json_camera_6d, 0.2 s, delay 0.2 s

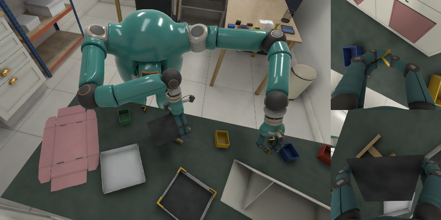R 55 60 766, 14 73 67, 34 60 -72, 126, tips 0 -84 140, 12 82 142, -12 82 142. L 432 169 730, 18 85 50, -98 15 9, 0, tips 0 6 145, 12 -8 146, -12 -8 146. Base. Camera 749, 4 -60 -80
{"right": {"position": [0.055, 0.060, 0.766], "rotation": [0.928, -0.334, 0.163, 0.343, 0.602, -0.721], "gripper": 0.126, "thumb": [0.000, -0.084, 0.140], "index": [0.012, 0.082, 0.142], "middle": [-0.012, 0.082, 0.142]}, "left": {"position": [0.432, 0.169, 0.730], "rotation": [-0.005, 0.505, -0.863, -0.984, 0.152, 0.094], "gripper": 0.000, "thumb": [0.000, 0.006, 0.145], "index": [0.012, -0.008, 0.146], "middle": [-0.012, -0.008, 0.146]}, "base": [0.000, 0.000, 0.000]}

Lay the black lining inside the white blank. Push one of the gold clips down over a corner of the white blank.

{"right": {"position": [0.021, 0.079, 0.737], "rotation": [0.976, -0.209, -0.065, 0.070, 0.577, -0.813], "gripper": 0.126, "thumb": [0.000, -0.068, 0.146], "index": [0.012, 0.070, 0.146], "middle": [-0.012, 0.069, 0.146]}, "left": {"position": [0.378, 0.130, 0.730], "rotation": [-0.081, 0.483, -0.872, -0.985, 0.093, 0.143], "gripper": 0.000, "thumb": [0.000, -0.008, 0.137], "index": [0.012, 0.004, 0.141], "middle": [-0.012, 0.004, 0.140]}, "base": [0.000, 0.000, 0.000]}
